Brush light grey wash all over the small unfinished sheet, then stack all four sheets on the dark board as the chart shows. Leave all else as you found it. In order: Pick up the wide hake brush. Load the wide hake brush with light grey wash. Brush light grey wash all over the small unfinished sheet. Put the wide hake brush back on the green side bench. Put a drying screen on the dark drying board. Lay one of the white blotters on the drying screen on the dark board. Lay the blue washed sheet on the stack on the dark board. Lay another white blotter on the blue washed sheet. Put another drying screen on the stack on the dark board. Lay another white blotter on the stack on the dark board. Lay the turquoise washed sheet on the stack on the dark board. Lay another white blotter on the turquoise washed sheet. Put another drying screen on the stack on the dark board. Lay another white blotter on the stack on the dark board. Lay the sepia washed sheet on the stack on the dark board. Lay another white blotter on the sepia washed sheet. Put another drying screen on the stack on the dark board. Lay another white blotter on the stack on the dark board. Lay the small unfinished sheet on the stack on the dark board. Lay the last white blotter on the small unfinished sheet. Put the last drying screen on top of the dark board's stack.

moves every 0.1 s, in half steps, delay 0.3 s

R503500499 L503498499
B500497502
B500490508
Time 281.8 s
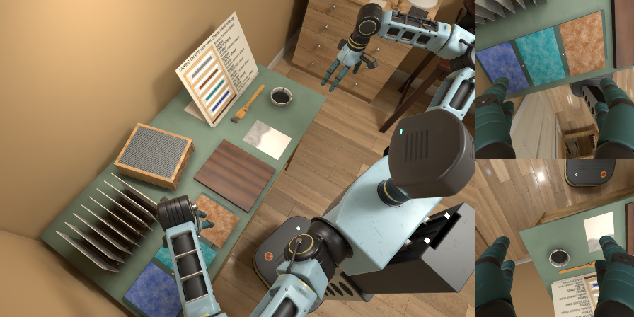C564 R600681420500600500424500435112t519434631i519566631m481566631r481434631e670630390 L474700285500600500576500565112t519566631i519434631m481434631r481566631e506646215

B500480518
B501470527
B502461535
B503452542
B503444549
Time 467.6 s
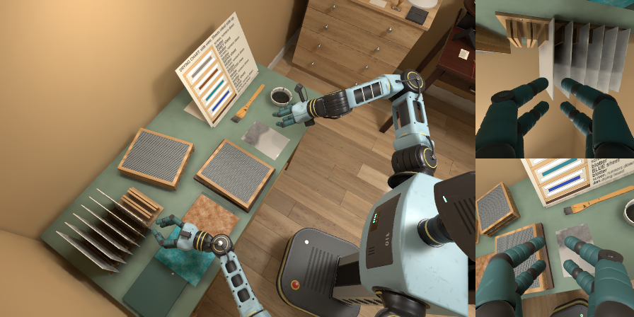C564 R549702390440574529568528568024t518480631i519520631m481520631r481480631e651675404 L446729295406517528471500404015t518516631i519484631m481484631r481516631e537707215

L442512531
L449508529
L466504521
L482500512
hold
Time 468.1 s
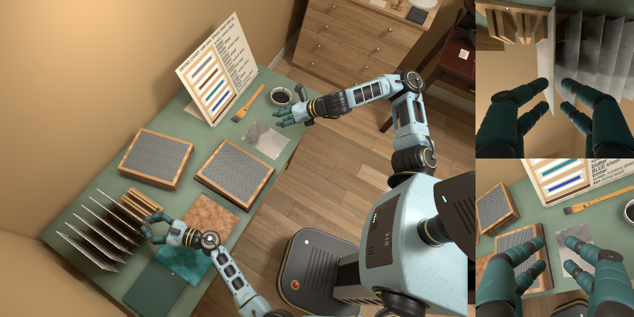C564 R548702390440574530568528568024t518480631i519520631m481520631r481480631e651675404 L434732300405509529471500404015t518516631i519484631m481484631r481516631e537709230

hold
hold
hold
Lt500495500i500506500m500506500r500496500
hold
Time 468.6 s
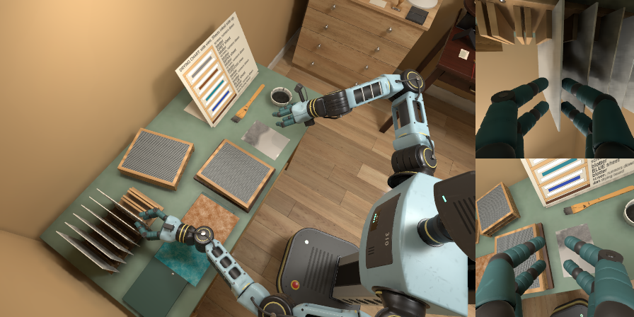C564 R549702390440574529568528568024t518480631i519520631m481520631r481480631e651675404 L430732302405509528471500404015t518516631i519484631m481484631r481516631e537708235

Lt500495500i500506500m500506500r500496500
Lt500495500i500506500m500506500r500496500
L501498498t500495500i500506500m500506500r500496500
Lt500499500m500503500r500496500
Lt500500499i500501499m500500499r500495500
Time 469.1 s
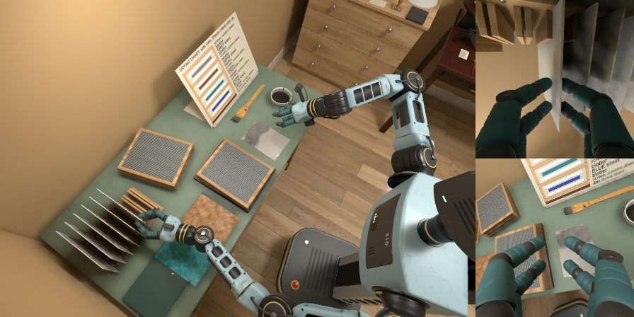C564 R549702390440574529568528568024t518480631i519520631m481520631r481480631e651675404 L430732302405509528471500404004t518510631i519490631m481490631r481512631e537708235

Lt500495498i500506497m500507497r500496498
Lt500488495i500515492m500516492r500488493
Lt500484492i500523487m500524487r500480489
Lt500483492i500524486m500525486r500478488
Lr500479488
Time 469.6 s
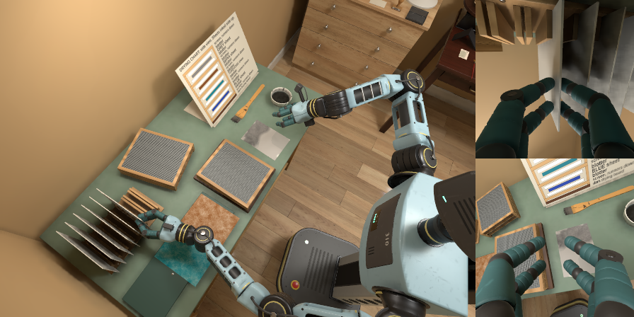C564 R549702390440574529568528568024t518480631i519520631m481520631r481480631e651675404 L430732302405509528471500404000t518509631i519493631m481492631r481508631e537708236

hold
Li500522487
L503496497
L507486494500510500500
L513472488500520500500
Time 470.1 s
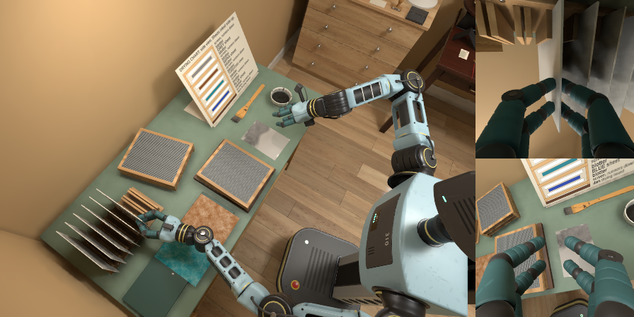C564 R548702390440574529568528568024t518480631i519520631m481520631r481480631e651675404 L430732302405509529471500404000t518508631i519495631m481494631r481508630e537708235

L520458482502528501500
L525450480502530501500e491474415
L529444477502530501500
L530442480500528500500
L524456484500520500500
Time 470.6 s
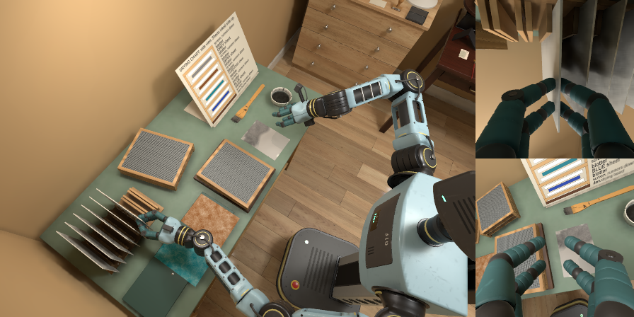C564 R548702390440574529568528568024t518480631i519520631m481520631r481480631e651675404 L432729301408509537462500407000t518508631i519495631m481494631r481507630e535707226

hold
hold
hold
hold
hold
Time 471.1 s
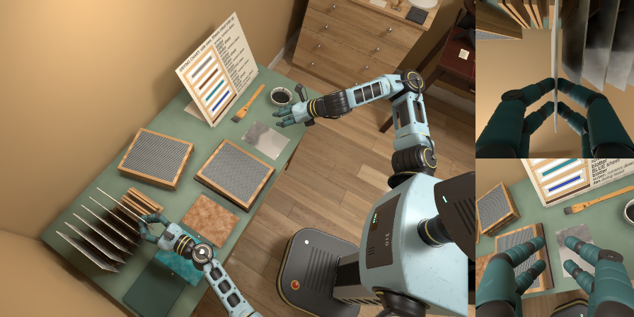C564 R549702390440574529568528568024t518480631i519520631m481520631r481480631e651675404 L436721299414509550450500414000t518507631i519494631m481494631r481507630e535702216

L527480513513498490500
L553466528525496480500
L578456542535494471500
L591456547538494466500
L595462547538492464500
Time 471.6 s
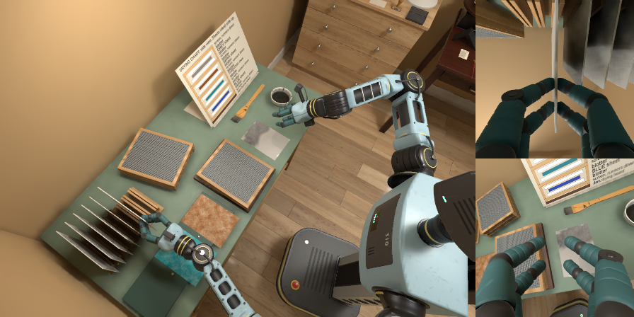C564 R548702390440574529568528568024t518480631i519520631m481520631r481480631e651675404 L439719300414510550450506413000t518507631i519494631m481494631r481507630e535701214

L599468549538492464500
L599476549540492464500i500524486r500479488e500502504
L602482547541494463500
L603488548541494463500
L604494546541494463500
